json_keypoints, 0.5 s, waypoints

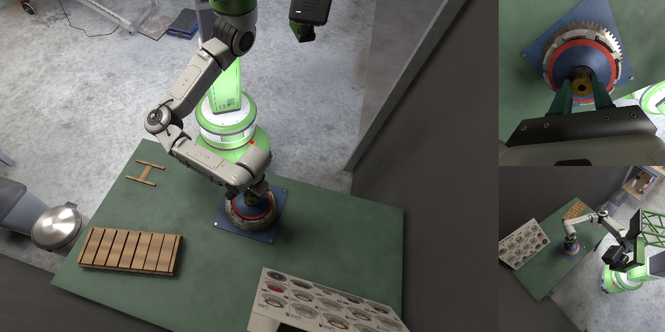R 762 -48 109, 0 0 -100, -80 -60 0, 37. Base. Camera 1136 -158 970, -49 13 -86, 24 97 1
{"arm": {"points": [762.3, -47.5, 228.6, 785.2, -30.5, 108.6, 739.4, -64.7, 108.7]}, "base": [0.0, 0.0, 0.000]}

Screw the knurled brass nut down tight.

{"arm": {"points": [762.3, -48.0, 229.1, 772.1, -50.0, 109.1, 752.2, -46.1, 109.1]}, "base": [0.1, 0.0, 0.001]}
